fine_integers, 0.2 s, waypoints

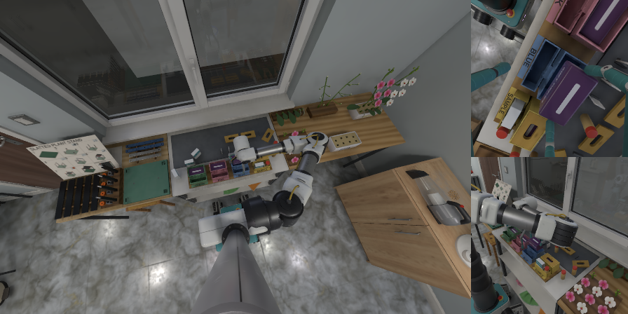R 379 -132 900, 1 -2 -100, 100 1 1, 125, tips 0 -76 200, 58 35 200, -55 33 199. Base. Camera 36 -20 1931, 35 -8 -93, -22 -97 0
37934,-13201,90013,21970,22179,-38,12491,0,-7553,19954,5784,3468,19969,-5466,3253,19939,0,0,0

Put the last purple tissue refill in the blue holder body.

38092,-13113,89877,21966,22183,-29,11036,0,-7557,19950,5065,3344,20005,-4746,3146,19957,10,6,2
